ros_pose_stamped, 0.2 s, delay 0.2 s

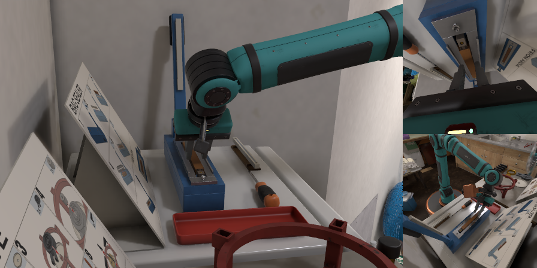R 674 -270 99, -8 -55 -83, 99 -15 0, 24. Camera 975 570 429, -33 -89 -31, -94 34 2
pose: {position: {x: 0.6736, y: -0.2701, z: 0.0989}, orientation: {x: 0.726, y: 0.623, z: -0.221, w: 0.191}}
gripper: {position: 0.0236}

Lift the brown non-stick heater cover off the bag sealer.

pose: {position: {x: 0.6732, y: -0.2703, z: 0.0855}, orientation: {x: 0.726, y: 0.623, z: -0.221, w: 0.192}}
